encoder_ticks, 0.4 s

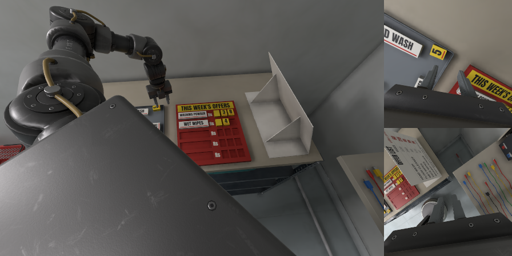R joints -55 147 68 82 -75 26 114, 624 -273 471, 23 19 -96, 47 -88 -6, 20. L joints 74 72 -105 93 -60 -6 -4, 397 551 72, 0 0 -100, 91 -41 0, 48. Torso joints 839. Base. Head 44 58. Camera 100 49 720, 38 37 -85, 70 -72 0
1422,3717,2827,2980,1197,2346,3340,20,2893,2870,848,3111,1368,1975,2000,48,839,0,0,2048,2550,2704

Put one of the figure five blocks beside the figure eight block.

1423,3717,2827,2978,1197,2347,3339,20,2879,2894,800,3058,1435,2006,1816,48,838,0,0,2048,2548,2704
